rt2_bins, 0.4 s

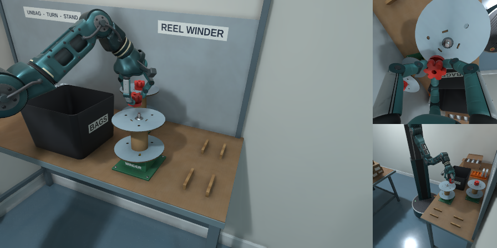R 556 222 247, 14 20 -97, -99 8 -12, 34, tips 0 -25 151, 23 13 152, -21 12 151. Base. Camera 388 -455 514, 42 78 -46, 89 -44 8

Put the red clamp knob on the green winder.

0 128 128 128 128 128 128 222 128 128 128 128 127 128 128 128 128 129 128 128
